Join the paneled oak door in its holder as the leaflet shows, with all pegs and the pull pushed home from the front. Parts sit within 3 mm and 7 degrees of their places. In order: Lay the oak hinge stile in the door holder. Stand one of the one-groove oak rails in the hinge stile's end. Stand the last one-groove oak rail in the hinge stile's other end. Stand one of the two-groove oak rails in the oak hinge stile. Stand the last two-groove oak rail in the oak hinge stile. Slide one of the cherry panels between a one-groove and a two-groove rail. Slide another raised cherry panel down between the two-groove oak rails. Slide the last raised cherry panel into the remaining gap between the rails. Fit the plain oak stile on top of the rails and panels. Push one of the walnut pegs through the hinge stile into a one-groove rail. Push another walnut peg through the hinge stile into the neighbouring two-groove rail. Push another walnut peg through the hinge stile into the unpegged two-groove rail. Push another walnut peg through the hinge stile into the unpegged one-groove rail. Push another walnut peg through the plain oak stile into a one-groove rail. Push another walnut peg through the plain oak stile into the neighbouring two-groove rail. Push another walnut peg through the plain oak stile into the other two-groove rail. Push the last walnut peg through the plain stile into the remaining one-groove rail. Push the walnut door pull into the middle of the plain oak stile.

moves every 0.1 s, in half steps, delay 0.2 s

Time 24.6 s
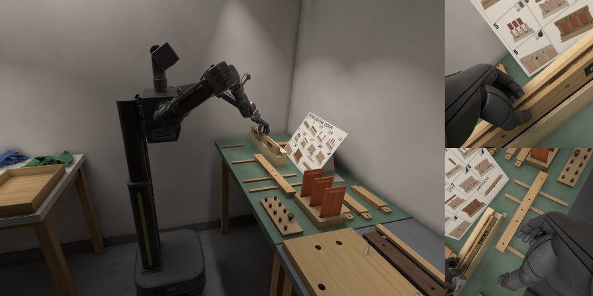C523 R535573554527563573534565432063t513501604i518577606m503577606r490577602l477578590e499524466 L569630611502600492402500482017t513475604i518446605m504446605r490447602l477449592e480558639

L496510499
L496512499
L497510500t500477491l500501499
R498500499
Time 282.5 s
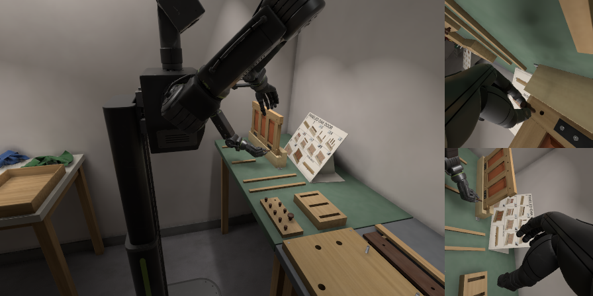C523 R544554470530595496540491591063t513502604i518577605m503577605r489577602l477578590e536481383 L565638562597500524478458588002t513472604i513451606m505462553r491464547l482465543e479562560

hold
hold
L498498499
hold
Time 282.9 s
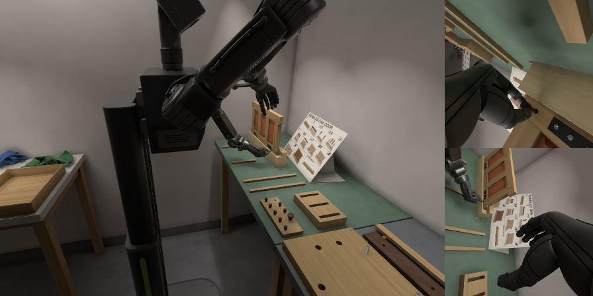C523 R544554470530595496540491591063t513502604i518577605m503577605r489577602l477578590e536481383 L567638563597500524478457588002t513472604i513452606m505462553r491464547l482465543e481563559

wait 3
L498496496
hold
L498496496
hold
hold
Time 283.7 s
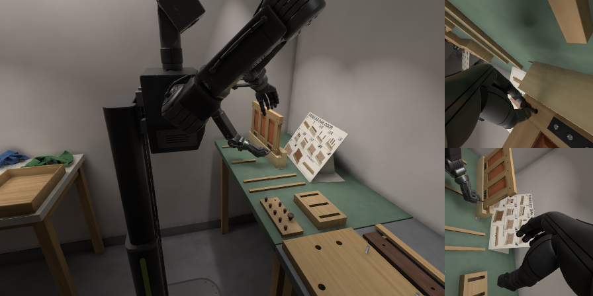C523 R544554470530595496540491591063t513502604i518577605m503577605r489577602l477578590e536481383 L567638563597500524478458588002t513472604i513452606m505462553r491464547l482465543e481563559

L501496496499502502500
L502496497498504506500
L504496498498506509500
L504494498498506509500
L504494498
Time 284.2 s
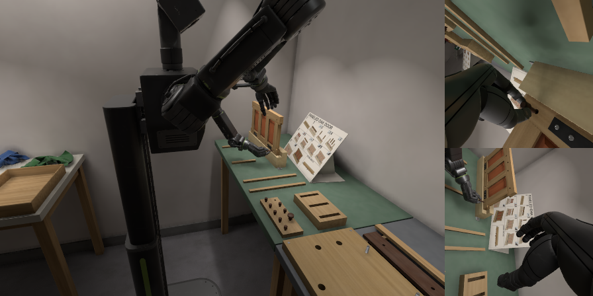C523 R544554470530595496540491591063t513502604i518577605m503577605r489577602l477578590e536481383 L567638563597503522481458589002t513472604i513452606m505462553r491464547l482465543e482562559

L502496497499502504500
hold
hold
hold
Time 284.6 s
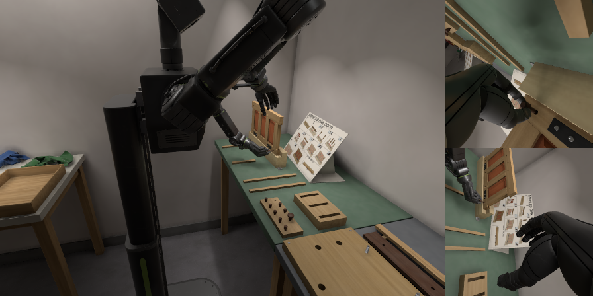C523 R544554470530595496540491591063t513502604i518577605m503577605r489577602l477578590e536481383 L568638563598506521484458589002t513472604i513452606m505462553r491464547l482465543e483561559

L500498497
L504498498
L506498499
L506498499
L504498498
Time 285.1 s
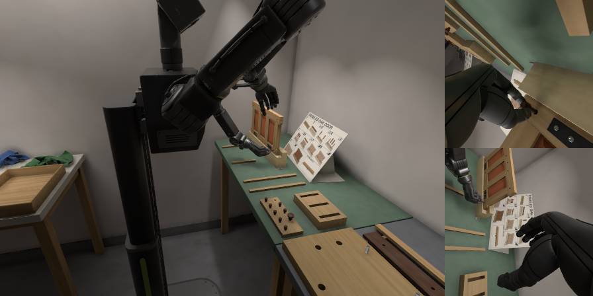C523 R544554470530595496540491591063t513502604i518577605m503577605r489577602l477578590e536481383 L569638563598506521484458589002t513472604i513452606m505462553r491464547l482465543e483561559

hold
hold
hold
hold
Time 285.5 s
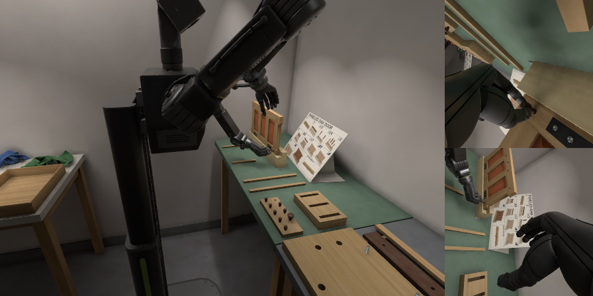C523 R544554470530595496540491591063t513502604i518577605m503577605r489577602l477578590e536481383 L569638563598506521484458589002t513472604i513452606m505462553r491464547l482465543e484561558

L503496500
L506496499
L509496502
L510498500t501490497i502513495
L510498500
L510498500500498500500
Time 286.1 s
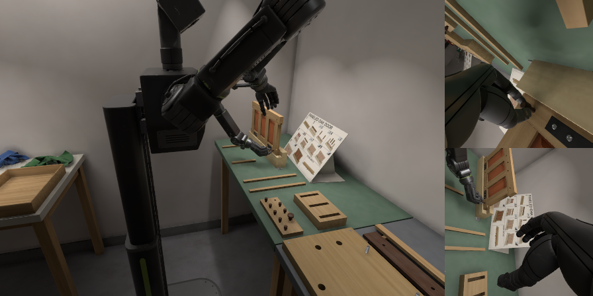C523 R544554470530595496540491591063t513502604i518577605m503577605r489577602l477578590e536481383 L571638563598506521484458589002t513472604i513452606m505462553r491464547l482465543e485562558

L510498500
L510498500
L512498501
L509496502
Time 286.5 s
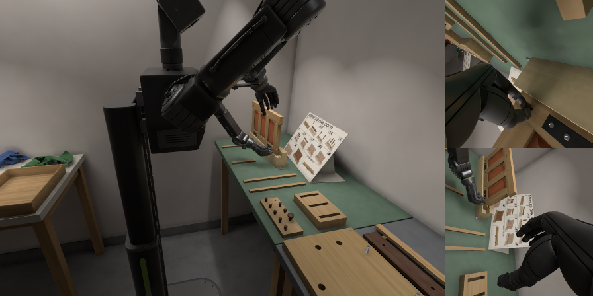C523 R544554470530595496540491591063t513502604i518577605m503577605r489577602l477578590e536481383 L573638564598506521483458589003t513472604i513452605m505462553r491464547l482465543e486563557

L506496499
hold
hold
Lt500492498i501510497
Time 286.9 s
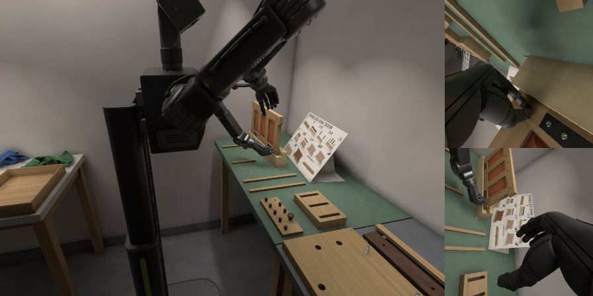C523 R544554470530595496540491591063t513502604i518577605m503577605r489577602l477578590e536481383 L574638564598506521483458589003t513472604i513452605m505462553r491464547l482465543e487563556

L498496499t500497499i501503499
Lt500501500i500499500
Lt500502500
Lt500502500i500499500
